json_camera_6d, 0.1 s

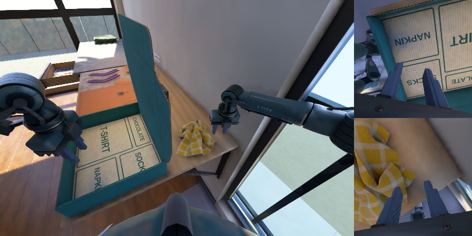R 195 61 629, 0 68 74, 100 -2 1, 36. L -293 102 400, 0 72 70, 0 -70 72, 34. Base. Head 0 41. Camera 1340, 0 -75 -66
{"right": {"position": [0.195, 0.061, 0.629], "rotation": [-0.019, -0.737, 0.675, 1.000, -0.015, 0.012], "gripper": 0.036}, "left": {"position": [-0.293, 0.102, 0.400], "rotation": [-1.000, 0.002, -0.002, -0.002, -0.696, 0.718], "gripper": 0.034}, "base": [0.000, 0.000, 0.000], "head": [-0.001, 0.722]}

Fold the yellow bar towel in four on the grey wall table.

{"right": {"position": [0.198, 0.065, 0.633], "rotation": [-0.020, -0.738, 0.675, 1.000, -0.016, 0.013], "gripper": 0.033}, "left": {"position": [-0.293, 0.102, 0.401], "rotation": [-1.000, 0.002, -0.002, -0.002, -0.696, 0.718], "gripper": 0.034}, "base": [0.000, 0.000, 0.000], "head": [-0.001, 0.723]}
